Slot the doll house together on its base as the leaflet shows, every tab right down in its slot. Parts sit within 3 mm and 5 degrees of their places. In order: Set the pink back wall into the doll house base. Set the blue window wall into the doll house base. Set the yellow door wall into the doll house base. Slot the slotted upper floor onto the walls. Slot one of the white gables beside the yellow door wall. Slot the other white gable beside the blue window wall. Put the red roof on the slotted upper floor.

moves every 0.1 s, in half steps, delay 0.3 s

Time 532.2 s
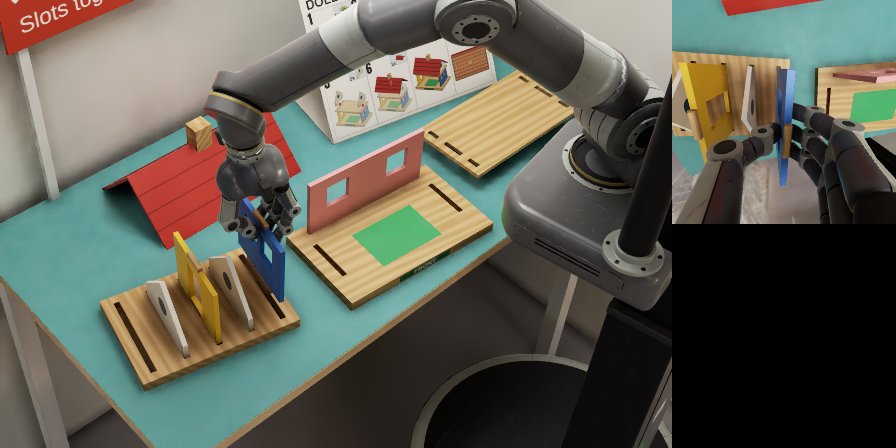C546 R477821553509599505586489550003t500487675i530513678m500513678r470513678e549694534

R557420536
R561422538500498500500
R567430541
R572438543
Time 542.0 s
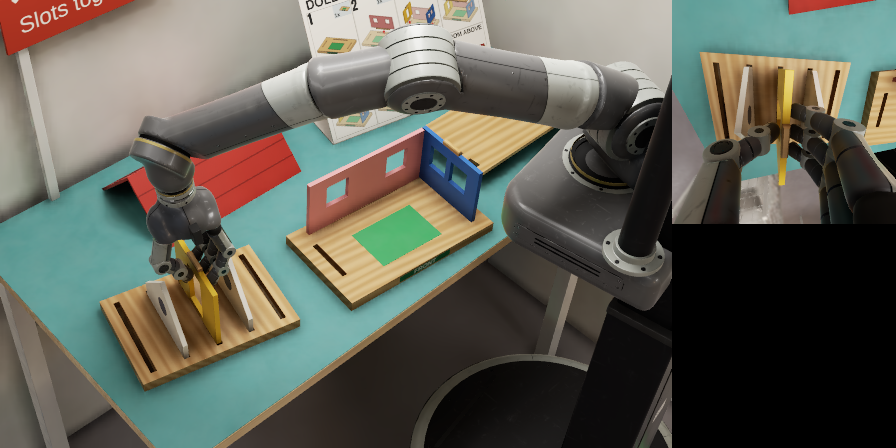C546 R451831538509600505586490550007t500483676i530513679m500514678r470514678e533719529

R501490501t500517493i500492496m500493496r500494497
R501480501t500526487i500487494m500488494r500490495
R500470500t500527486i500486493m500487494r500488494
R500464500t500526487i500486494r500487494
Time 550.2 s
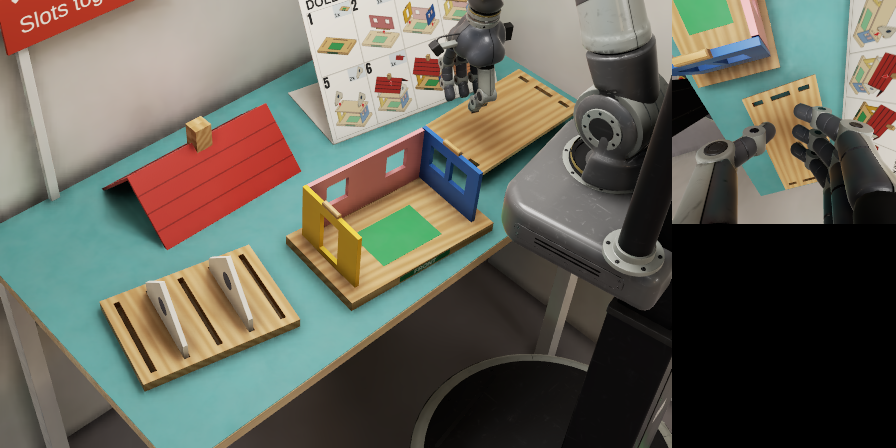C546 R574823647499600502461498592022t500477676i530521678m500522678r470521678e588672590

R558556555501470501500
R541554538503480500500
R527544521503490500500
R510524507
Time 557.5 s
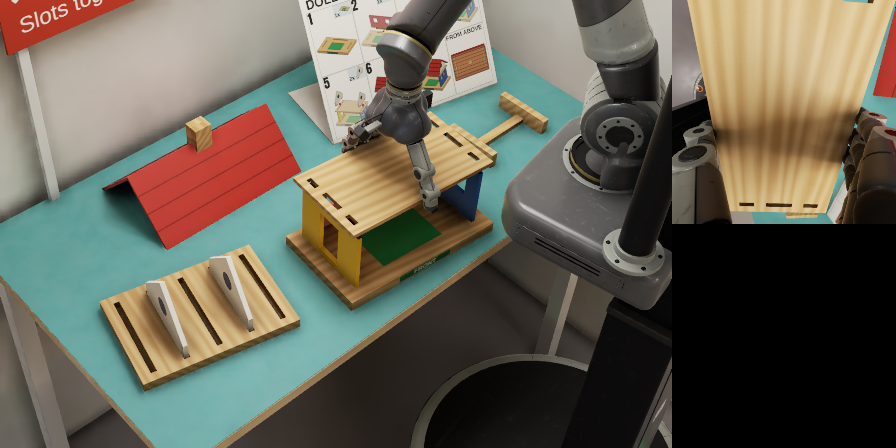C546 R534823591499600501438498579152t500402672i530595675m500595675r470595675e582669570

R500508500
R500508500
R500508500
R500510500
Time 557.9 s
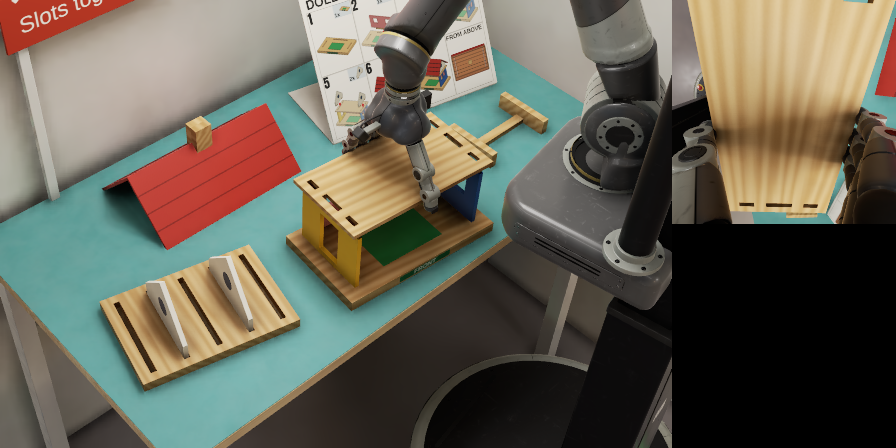C546 R534824591500600501438499579152t500402672i530595675m500595675r470595675e581669570

R500512500
hold
hold
hold
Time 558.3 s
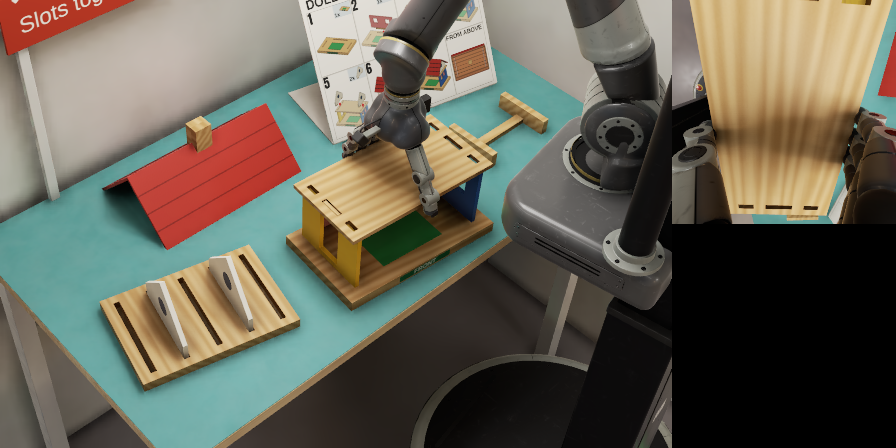C546 R535826591500600501438499579152t500402672i530595675m500595675r470595675e578671571

R500502500t500513506i500491504m500494503r500493503
Rt500501500i500500501m500500501r500500501
Rt500499499i500502499m500501499r500502499
Rt500497498i500502498m500502498r500502498
Rt500497498i500502498m500503498r500503498
Ri500502498m500503498
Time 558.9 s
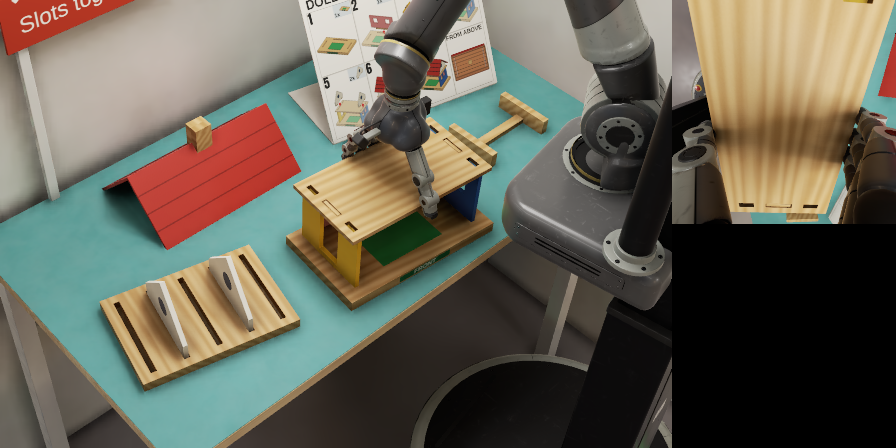C546 R534827591500600501438499579152t500401672i530596675m500596675r470596675e578671571

R500494500t500495497i500505497m500505497r500506496
R500474500t500492494i500509493m500509493r500509493
R500452500t500501502i500498502m500496503r500494504
R493446496500498500500t500510507i500490507m500489507r500488507
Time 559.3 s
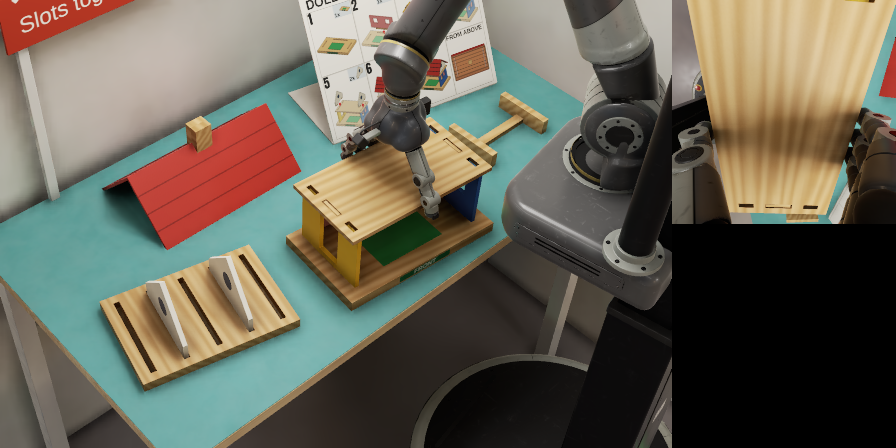C546 R534827591500600501438499579152t500398670i530599673m500599673r470599673e577671571

R483454489500492500500t500511507i500490507m500489507r500488507
R459470476500482500500t500517507i500488506m500488505r500487504
R437484461500472500500t500514504i500487503m500488502r500489502
R422492451501466501500t500508503i500489502m500491502r500489502
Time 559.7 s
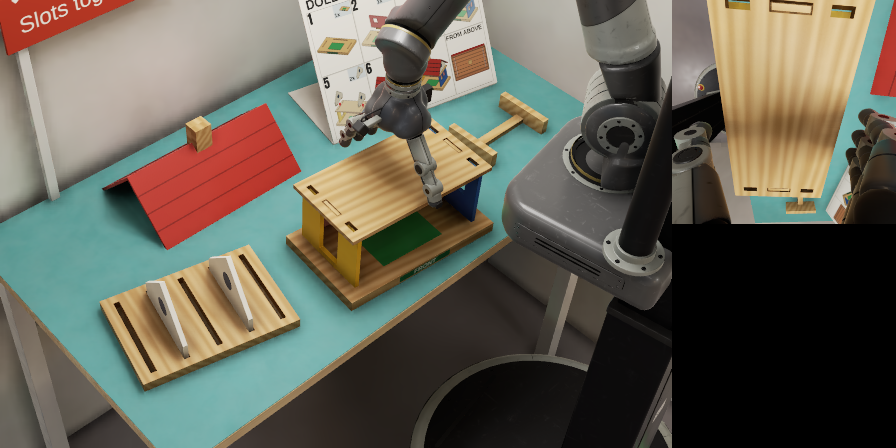C546 R534819591500600501438499578152t500395669i530601672m500600673r470599674e585668568

R416496448501464501500t500499501i500488501m500487501r500487501
R415498447501464501500i500489500m500488500r500488500
R412498447501464504500t500504500i500489500m500488500r500489500
R413498448501462504500t500512500i500490500m500489500r500490500
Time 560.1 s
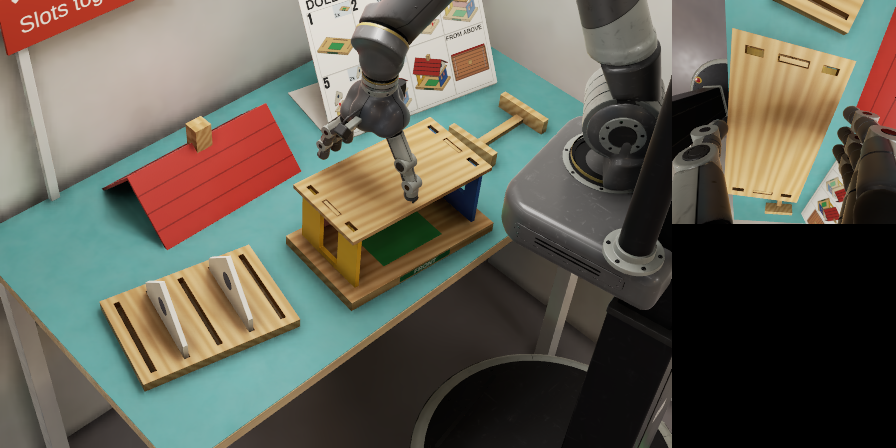C546 R522814583499600502424498565149t500412676i530584678m500584678r470584678e583668566

R416498445500462506500i500489500m500489500r500489500
R413498445500464506500t500510499i500489500m500489500r500489500
R412500447500464506500t500510499i500489500m500489500r500489500
R413502445500464506500t500511500i500489500m500489500r500489500
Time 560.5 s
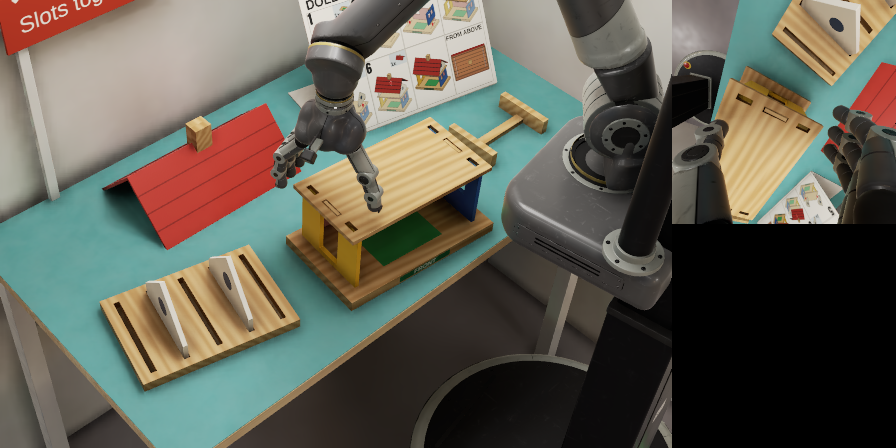C546 R503813571497600502409496541134t500414677i530572678m500571678r470570678e572673564

R413504448500464506500t500512500i500489500m500488500r500489500
R413504445500462506500t500512500i500489500m500488500r500489500
R412506447500462506500t500512500i500489500m500488500r500488500
R413508448500464506500t500512500i500488500m500488500r500488500
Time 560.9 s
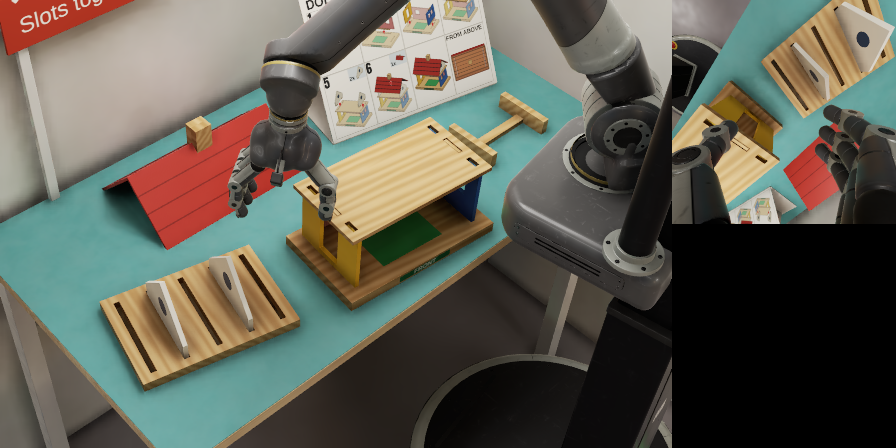C546 R483813558493600501401493514108t500426676i530559678m500557678r470557678e562679562

R416508448499464504500t500512500i500488500m500488500r500488500
R416508448499464504500t500512500i500488500m500488500r500488500
R415510450499464504500t500511500i500487500m500488500r500487500
R419518454497466503500t500511500i500487500m500487500r500487500
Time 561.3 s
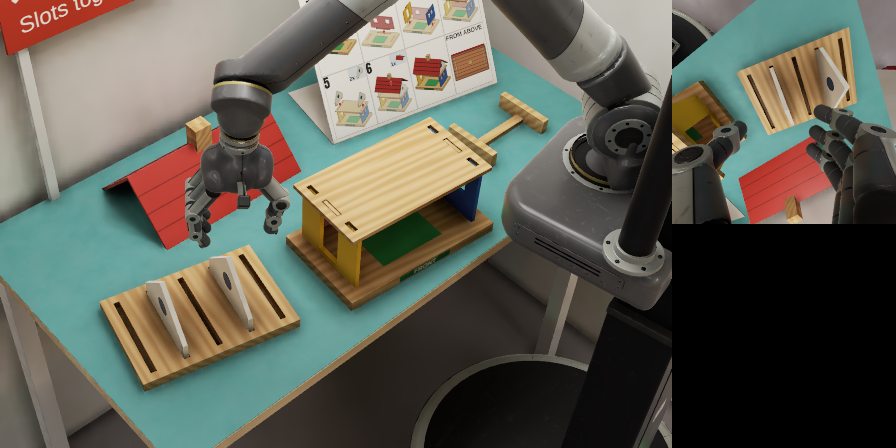C546 R464815546491600499402491485082t500439676i530546678m500544678r470543678e550688561

R428528460499470501500t500512500i500487500m500488500r500489500
R447536474500480503500t500512500i500494500m500494500r500494500
R467538485500490503500t500512500i500494500m500496500r500496500
R486522497t500513500
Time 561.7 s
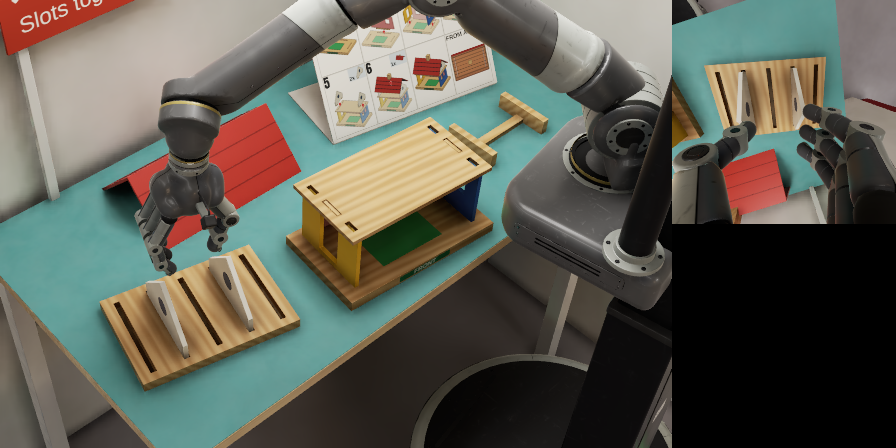C546 R446817535490599495410489459055t500451676i530531679m500529678r470529679e537703559

Rt500513500
R501498501t500502499i500498499r500499499
Rt500507498i500496499m500496499r500496499
R500504500t500505500i500500499m500499500r500500499
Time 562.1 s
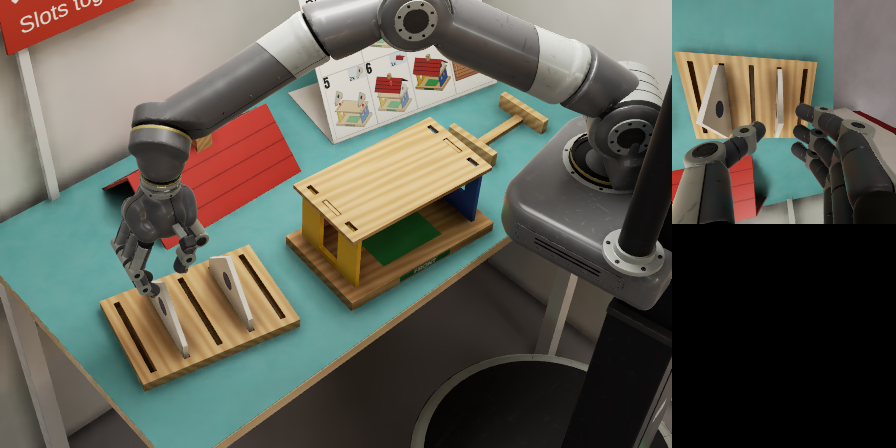C546 R437825531491599495414489450035t500464676i530523679m500522678r470522679e531714557

R499526501t500508498i500498499m500497499r500498499
R499550501t500514496i500494498m500494498r500494498
R500566500499502501500t500502500i500501500m500501500r500502500
R500564500t500502500i500499500m500498500r500499500
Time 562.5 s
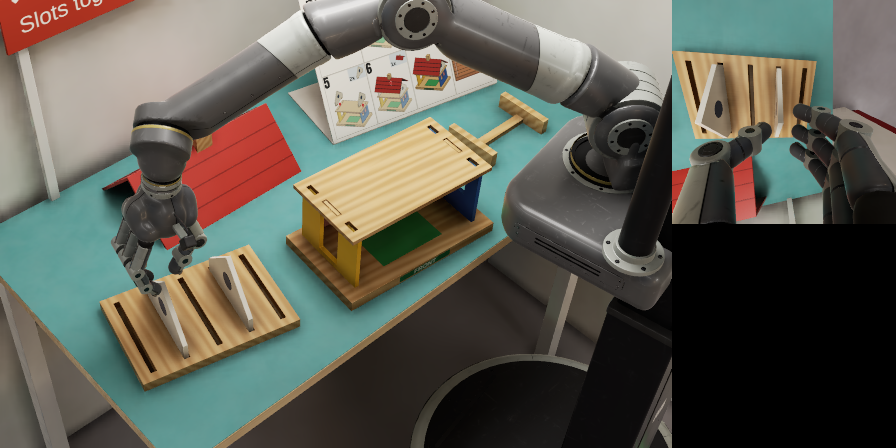C546 R437825531490599495414489450025t500472675i530520678m500520678r470520678e531713557

R501548501t500498502i500500501m500499501r500500501
R500530500t500501502i500498501m500497501r500498501
R500514500t500502501i500497501m500496500r500497501
Rt500503501i500496501m500495500r500496501
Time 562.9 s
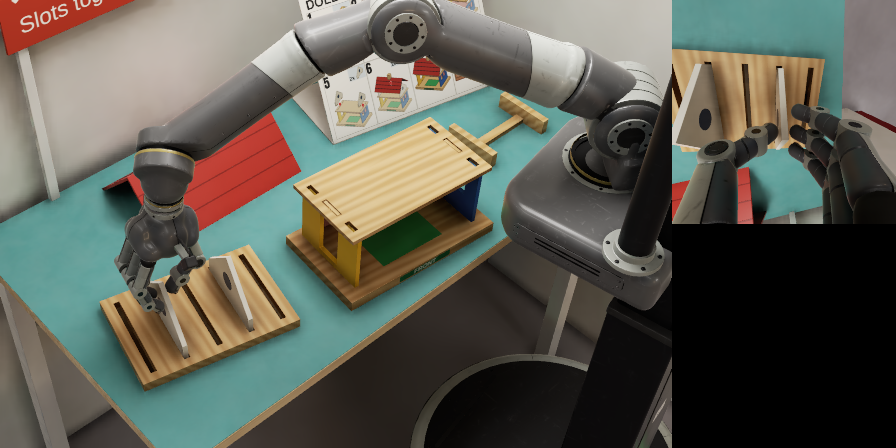C546 R437837531490599494414488451016t500479674i530518677m500518677r470519677e528720557

Rt500505500i500495500m500495500r500496500
Rt500505500i500495500m500495500r500495500
Rt500505500i500494500m500495500r500494500
R500498500t500499500i500495500m500500499
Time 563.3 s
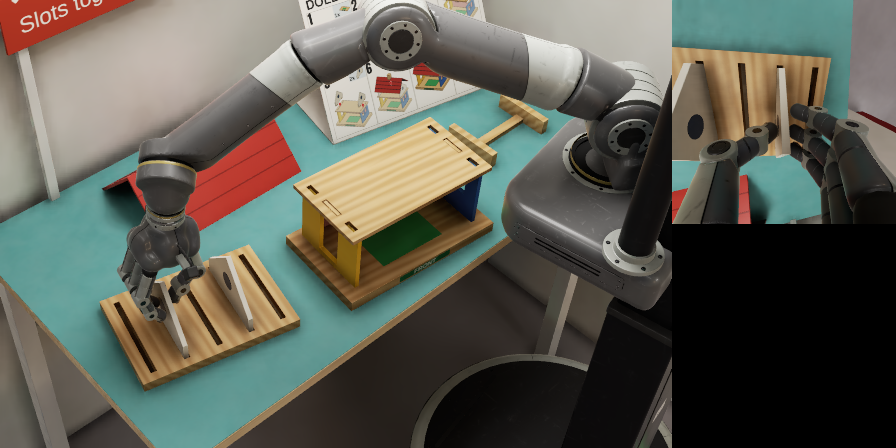C546 R437842531489599494414488451011t500480676i530516678m500514678r470516678e527722557

R500490500t500504499i500498499m500497499r500498499
R500482500t500514494i500494497m500493497r500495497
R500470500t500525488i500490495m500488495r500490495
R500464500t500528486i500487494m500486494r500487494
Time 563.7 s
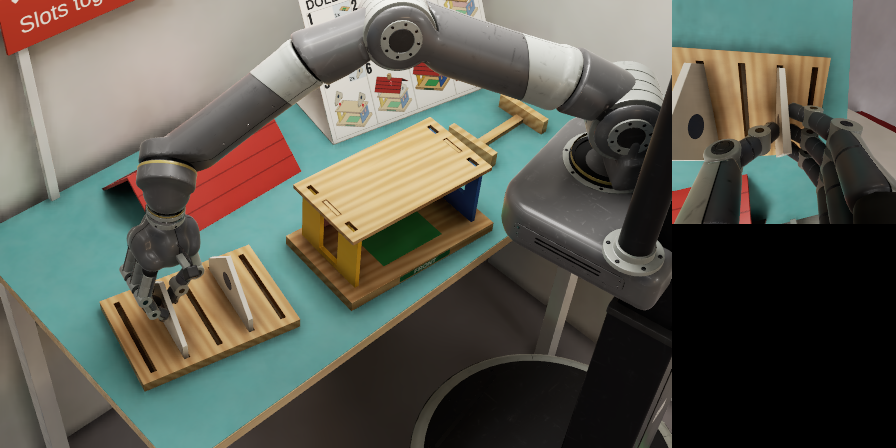C546 R437841531489599494414488451006t500482677i530511679m500512679r470512679e527722557

R500464500t500526486
R501470501i500487494m500485494
R501480501
hold
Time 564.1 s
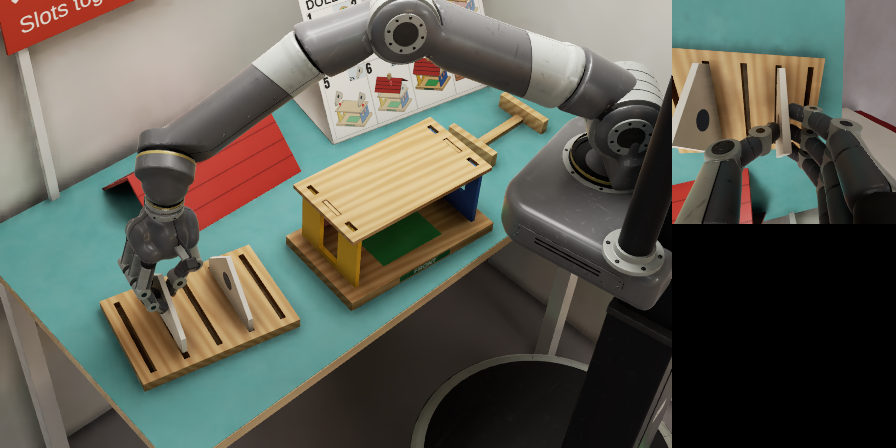C546 R437836531489599494414487451003t500484676i530511678m500511678r470511678e528719557

hold
hold
R514480508
R531458517
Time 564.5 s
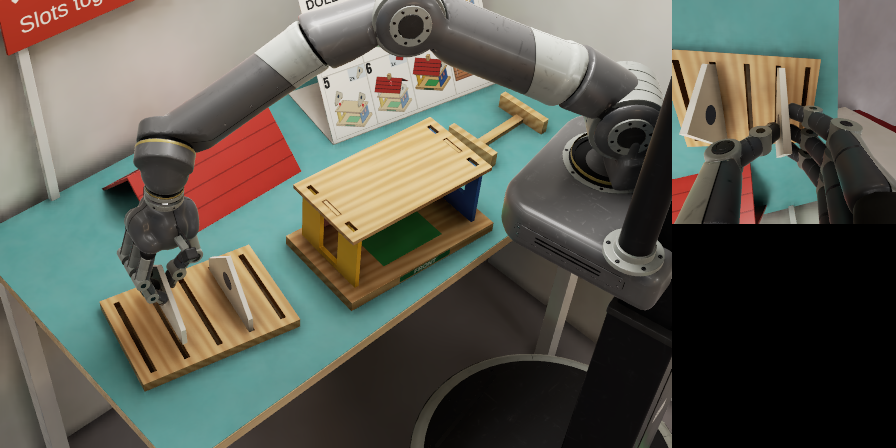C546 R437832531489599494414488451003t500485676i530510678m500511678r470511678e529716557

R547438527500498500500
R560430531
R564426535
R567426538500498500500
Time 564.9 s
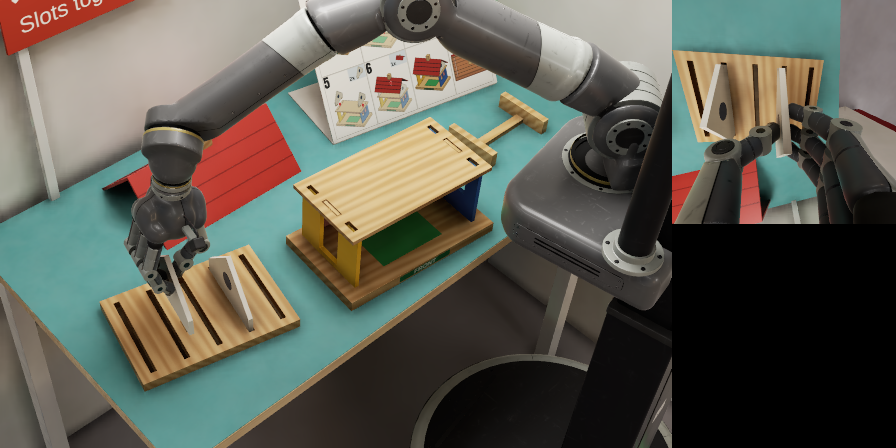C546 R442826533489599494414487451003t500485676i530510678m500511678r470511678e532711559

R571430539
R577438542500496497500
R581448546500494497500
R585458547
